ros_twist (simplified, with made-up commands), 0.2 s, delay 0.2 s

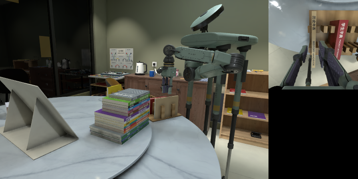R 551 117 153, 0 0 -100, 4 -100 0, 30. Base. Camera 1203 955 379, -44 -88 -21, -90 45 1

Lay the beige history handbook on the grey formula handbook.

twist: {linear: {x: 0.002, y: -0.005, z: -0.084}, angular: {x: 0.00, y: 0.00, z: 0.00}}
gripper: {position: 0.030}
cmd_vel: {linear: {x: 0.000, y: 0.000}, angular: {z: 0.00}}
